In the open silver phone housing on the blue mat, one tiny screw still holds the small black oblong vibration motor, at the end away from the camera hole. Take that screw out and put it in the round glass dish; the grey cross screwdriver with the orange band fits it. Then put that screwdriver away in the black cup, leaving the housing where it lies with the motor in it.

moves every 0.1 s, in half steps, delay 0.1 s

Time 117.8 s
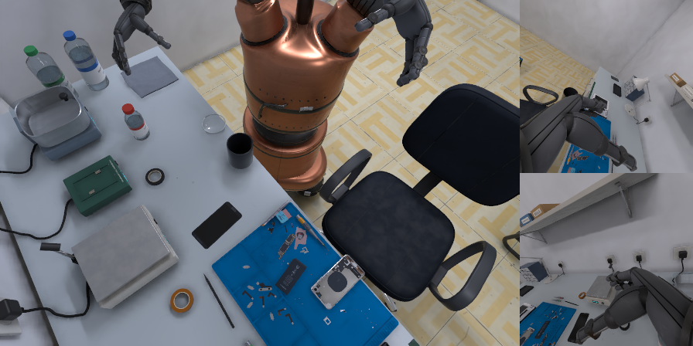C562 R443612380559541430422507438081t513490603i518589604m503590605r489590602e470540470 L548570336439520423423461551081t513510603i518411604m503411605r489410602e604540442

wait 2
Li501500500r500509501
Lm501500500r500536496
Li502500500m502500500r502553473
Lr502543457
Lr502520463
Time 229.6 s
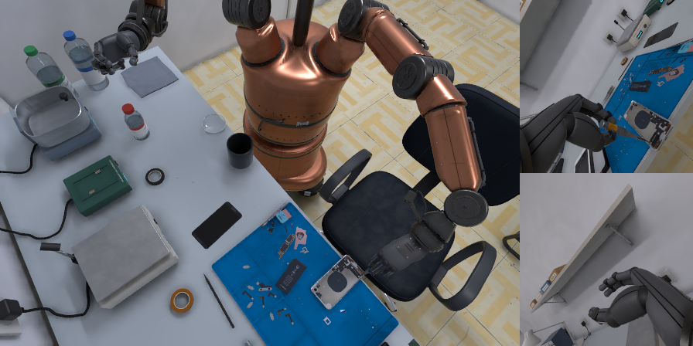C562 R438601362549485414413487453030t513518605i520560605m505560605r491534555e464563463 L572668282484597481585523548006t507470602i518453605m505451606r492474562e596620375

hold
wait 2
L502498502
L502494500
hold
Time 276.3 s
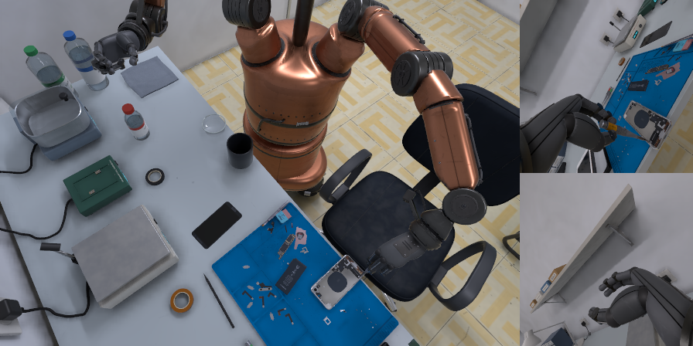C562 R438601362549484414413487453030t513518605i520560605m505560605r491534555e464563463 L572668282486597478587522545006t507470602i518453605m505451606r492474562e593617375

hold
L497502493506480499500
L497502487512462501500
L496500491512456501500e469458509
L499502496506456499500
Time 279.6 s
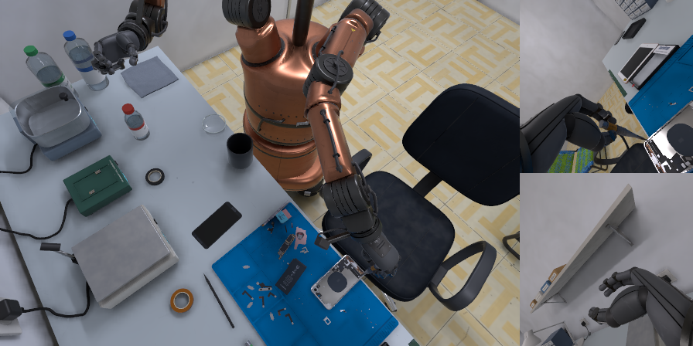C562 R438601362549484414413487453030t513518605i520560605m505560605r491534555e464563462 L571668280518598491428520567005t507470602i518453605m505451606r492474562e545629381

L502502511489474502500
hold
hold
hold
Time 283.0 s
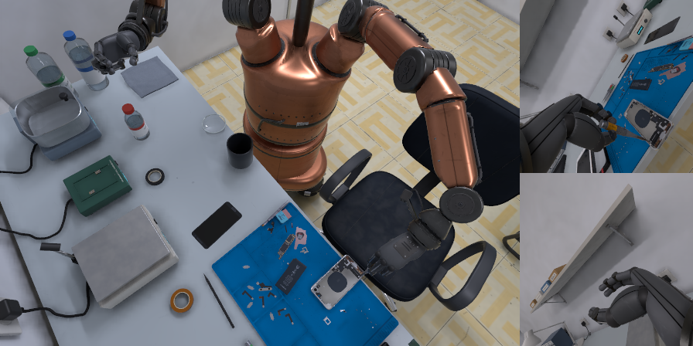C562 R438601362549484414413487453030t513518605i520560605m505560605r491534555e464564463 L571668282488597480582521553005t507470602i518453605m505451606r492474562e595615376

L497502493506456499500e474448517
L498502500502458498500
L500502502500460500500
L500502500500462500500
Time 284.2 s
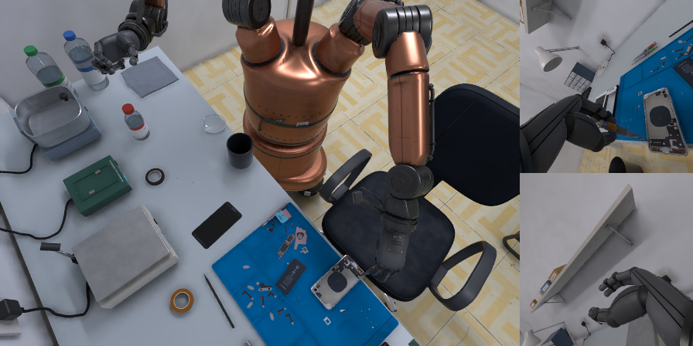C562 R438601362549484414413487453030t513518605i520560605m505560605r491534555e464563463 L571668280503598481518519597005t507470602i518453605m505451606r492474562e575597383

L496502499500474500500
L498502500500474500500
L496502499500474500500
L496502499500474500500
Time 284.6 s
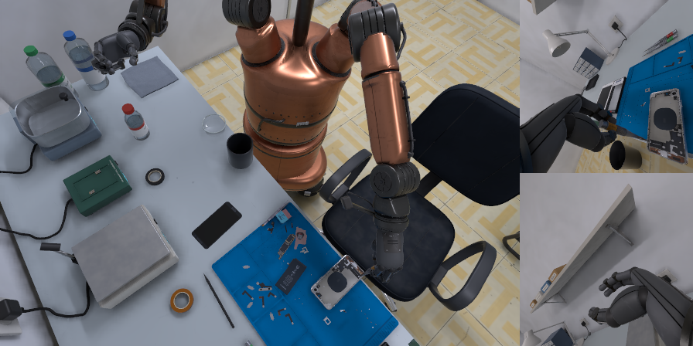C562 R438601362549484414413487453030t513518605i520560605m505560605r491534555e464563463 L571668280507598481499519598005t507470602i518453605m505451606r492474562e562599384

L498502500500474498500
L498502500502472498500
L496502499502472500500
L496502499500472500500
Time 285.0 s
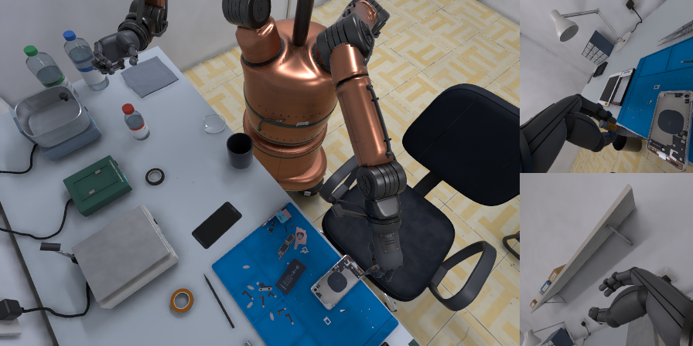C562 R438601362549484414413487453030t513518605i520560605m505560605r491534555e464563463 L571668280511598484479518596005t507470602i518453605m505451606r492474562e549606385

L498502500500470500500
L496502499500468500500
L496502499500466500500
L498502500500464498500
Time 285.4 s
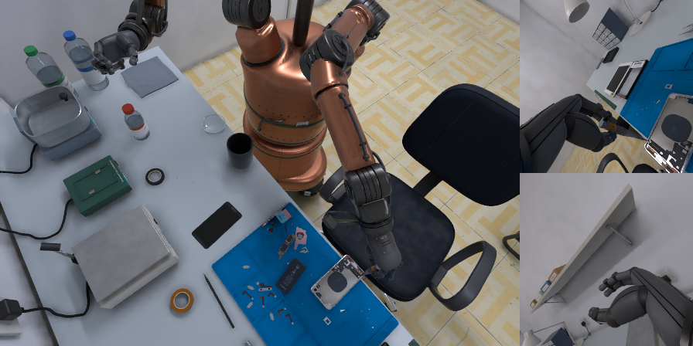C562 R438601362549484414413487453030t513518605i520560605m505560605r491534555e464563463 L571668280514598486457518588005t507470602i518453605m505451606r492474562e542616385

L498502500500464498500
L498502500500462500500
L502502502498458502500
L502502509491456502500
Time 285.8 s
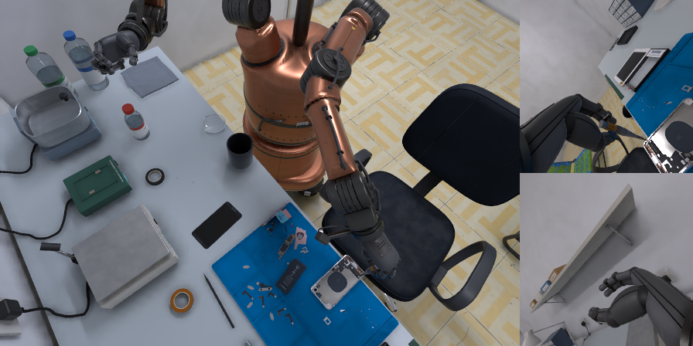C562 R438601362549484414413487453030t513518605i520560605m505560605r491534555e464563463 L571668280518598490434519573005t507470602i518453605m505451606r492474562e543626382

L503502513485458503500
L502502511489474502500
L501502504496490501500
hold
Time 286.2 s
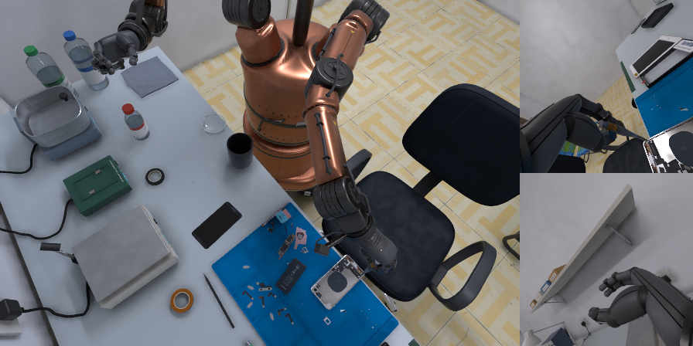C562 R437601362549484414413487453030t513518605i520560605m505560605r491534555e464563463 L571668282519597487419523553005t507470602i518453605m505451606r492474562e546631380

hold
L500496500
L500492498502506500500
L500492492509536498500e477484513
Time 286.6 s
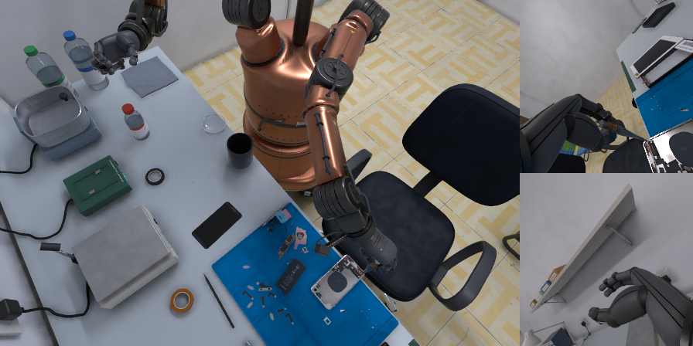C562 R438601362549484414413487453030t513518605i520560605m505560605r491534555e464563463 L571668282519597487418523553006t507470602i518453605m505451606r492474562e546631380

L497494485515570497500
L498494491511582496500
L502496498504578499500
L503500505500574498500
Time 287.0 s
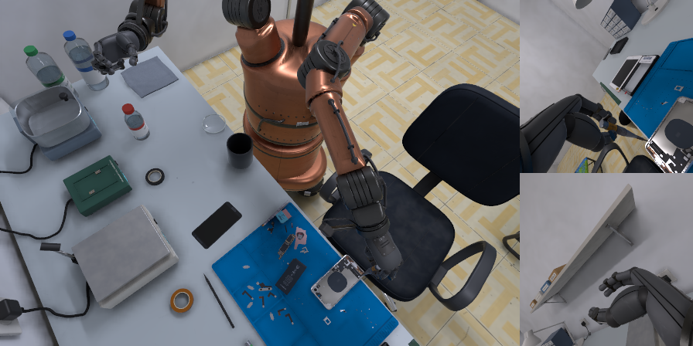C562 R438601362549484414413487453030t513518605i520560605m505560605r491534555e464564463 L571667280514598487454518587006t507470602i518453605m505451606r492474562e541622384

L503502505500572498500
L502502502500568500500
L502498500500570500500
L502494500500572500500
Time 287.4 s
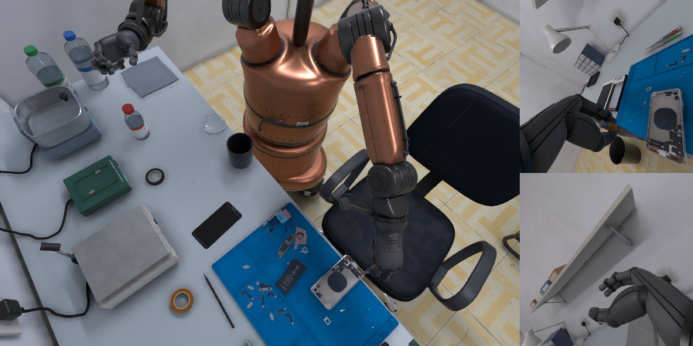C562 R438601362549484414413487453030t513518605i520560605m505560605r491534555e464564463 L571668281506598482503518598006t507470602i518453605m505451606r492474562e558601384

L504494499500574500500e623504483
L505496497500582502500
L506498501498590502500
L510502510490592500500
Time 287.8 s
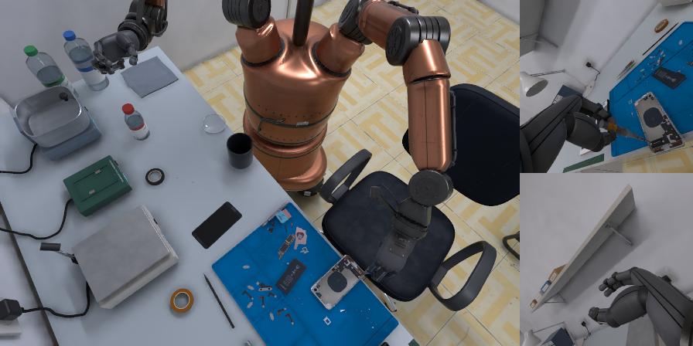C562 R437601362549484414413487453030t513518605i520560605m505560605r491534555e464563462 L570667280495598481557518580006t507470602i518453605m505451606r492474562e584600381

L509502514486582499500
L508504512490548500500
L505504507498516500500
hold
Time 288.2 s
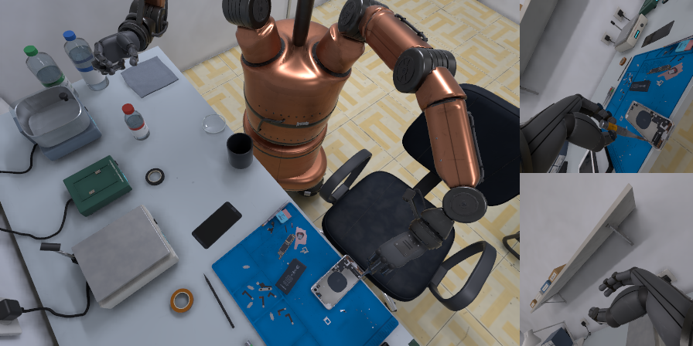C562 R438601362549485414413487453030t513518605i520560605m505560605r491534555e464563462 L571667282486596478587523545006t507470602i518453605m505451606r492474562e594615376

hold
hold
hold
L500502498502500500500
L499504496504500499500
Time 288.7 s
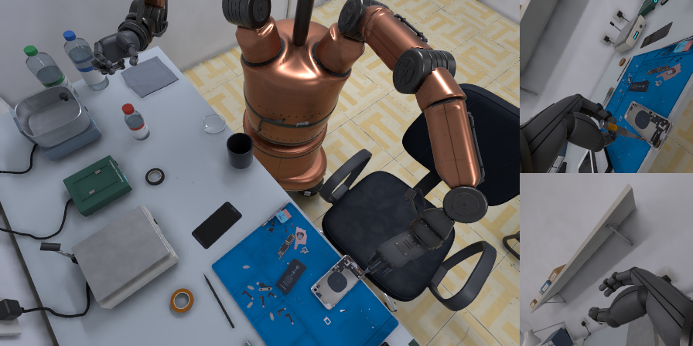C562 R438601362549484414413487453030t513518605i520560605m505560605r491534555e464563462 L571667283486597478587522545006t507470602i518453605m505451606r492474562e594615375

L499504496
hold
L500502502
L500506502
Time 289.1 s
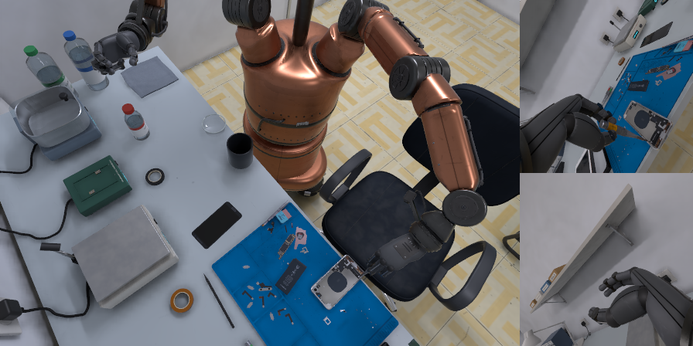C562 R438601362549484414413487453030t513518605i520560605m505560605r491534555e464563462 L571668282487597480587521545006t507470602i518453605m505451606r492474562e593619374

hold
hold
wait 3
L499502494506480501500
L498502489510462500500
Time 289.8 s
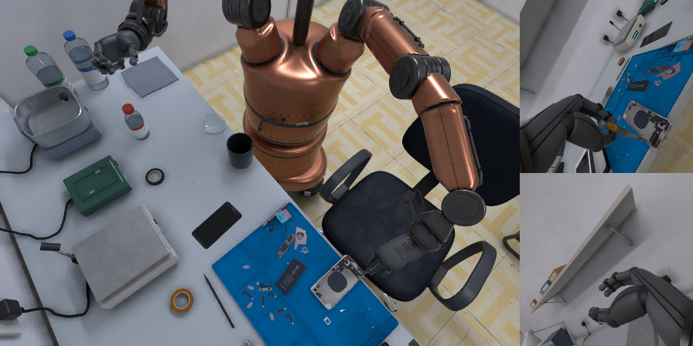C562 R438601362549484414413487453030t513518605i520560605m505560605r491534555e463563462 L571668282487597480586521547005t507470602i518453605m505451606r492474562e593619374

L497502493508456500500
L498502498504456501500e475442519
L500502500502458500500
L500502500500460498500
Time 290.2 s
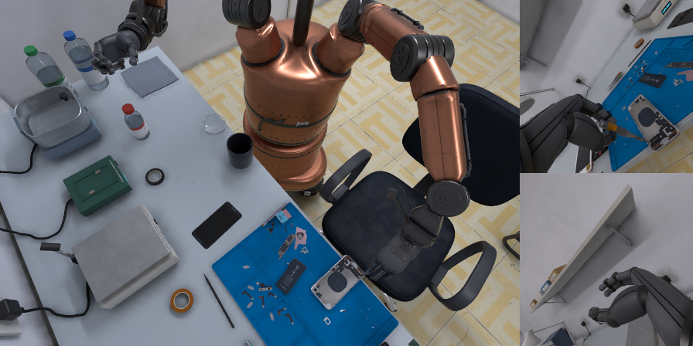C562 R438601362549484414413487453030t513518605i520560605m505560605r491534555e464564462 L571668280492598482566519573005t507470602i518453605m505451606r492474562e590608377

L498502500500462498500
L498502500500464500500
L498502500500468500500
L498502500500470500500
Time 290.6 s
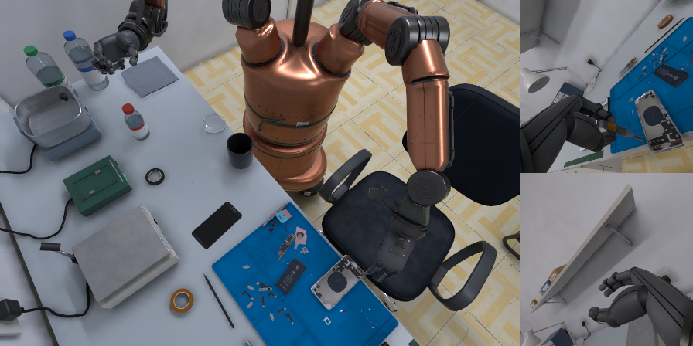C562 R438601362549484414413487453030t513518605i520560605m505560605r491534555e464564463 L571668280498598481544518588005t507470602i518453605m505451606r492474562e584600381

L498502500500470500500
L498502500500470500500
L498502500500472500500
L498502500500472500500
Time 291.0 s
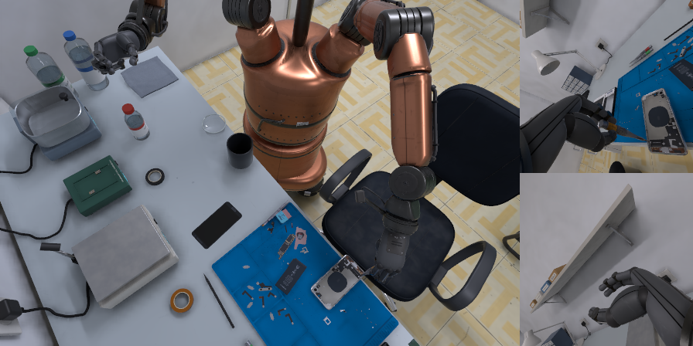C562 R438601362549484414413487453030t513518605i520560605m505560605r491534555e464564463 L571668280502598481523519596005t507470602i518453605m505451606r492474562e576597382

L498502500500474498500
L496502499500474498500
L496502499500474500500
L496502499500474500500
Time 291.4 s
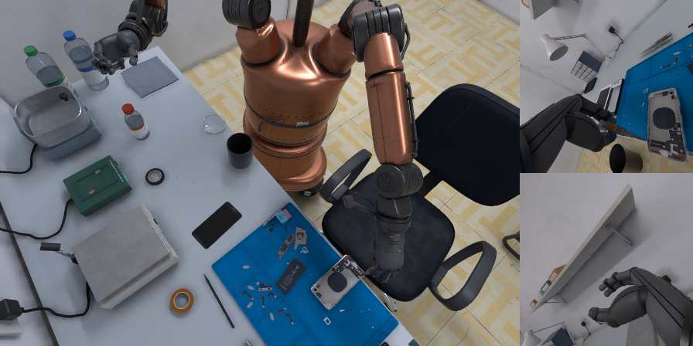C562 R438601362549484414413487453030t513518605i520560605m505560605r491534555e464564463 L571668280506598481503518598005t507470602i518453605m505451606r492474562e564599384

L498502500502474500500
L496502499502474500500
L498502500500472500500
L498502502500472498500
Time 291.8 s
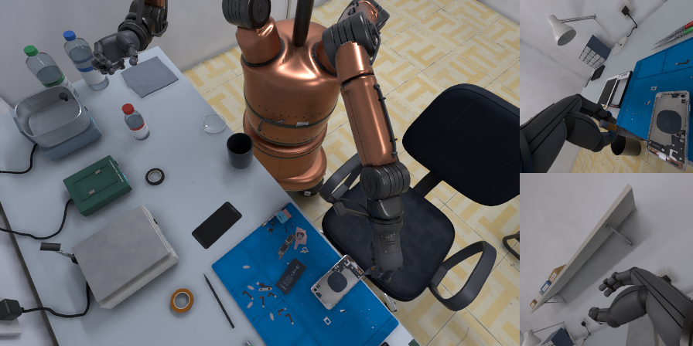C562 R438601362549484414413487453030t513518605i520560605m505560605r491534555e464564463 L571668280509598483484518597005t507470602i518453605m505451606r492474562e552605385

L496502501500472498500
L498502500500470500500
L498502498500468500500
L498502498500466500500
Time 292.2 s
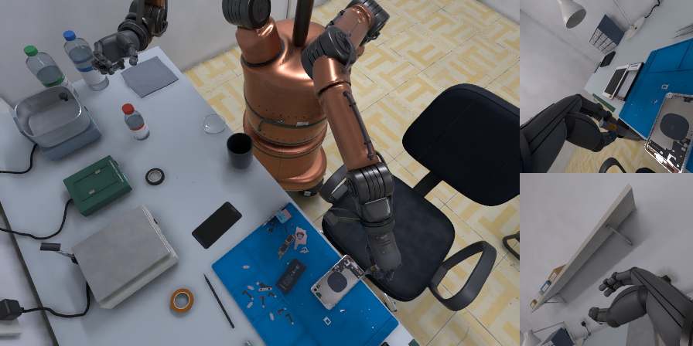C562 R438601362549484414413487453030t513518605i520560605m505560605r491534555e464564463 L571668280513598486463518591005t507470602i518453605m505451606r492474562e543614385

L500502500500466500500
L500502500500464500500
L500502498500460500500
L502502500500458500500
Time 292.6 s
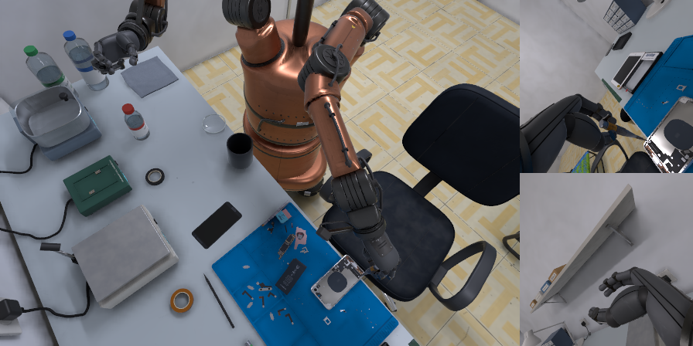C562 R438601362549484414413487453030t513518605i520560605m505560605r491534555e464564463 L571668280517598489440519578005t507470602i518453605m505451606r492474562e542625383

L503502507493456503500
L504502511489458504500
L500502508491474502500
L502502502
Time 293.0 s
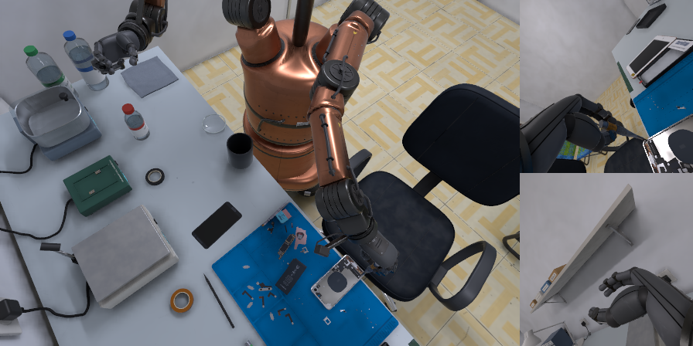C562 R438601362549484414413487453030t513518605i520560605m505560605r491534555e464564463 L571668281519598490419521555005t507470602i518453605m505451606r492474562e549631378

hold
L500502500500500500500
hold
hold
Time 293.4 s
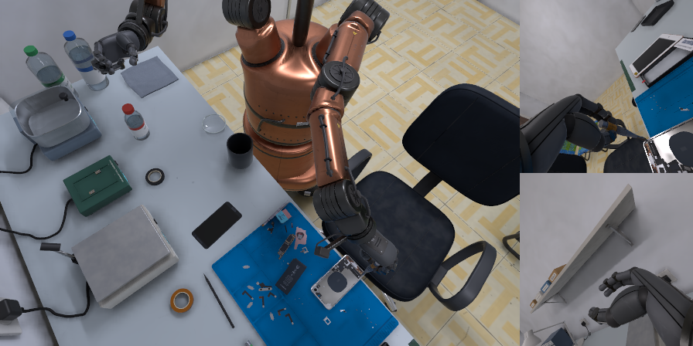C562 R438601362549484414413487453030t513518605i520560605m505560605r491534555e464564463 L571668282519597489418522553005t507470602i518453605m505451606r492474562e549632378

L500498498
L500492498502506500500
L499492494506528501500
L498494491508550500500
